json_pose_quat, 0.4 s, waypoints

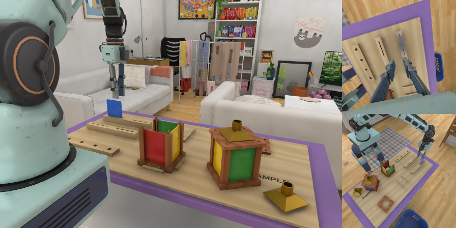R 598 251 156, -1 0 -100, 100 1 -1, 28. Base. Camera -166 -337 406, 85 40 -34, 42 -91 0
{"arm": {"position": [0.598, 0.251, 0.156], "rotation": [0.003, -0.705, -0.709, 0.003], "gripper": 0.028}, "base": [0.000, 0.000, 0.000]}

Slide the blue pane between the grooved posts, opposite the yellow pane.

{"arm": {"position": [0.620, 0.297, 0.143], "rotation": [0.001, -0.705, -0.709, -0.002]}}
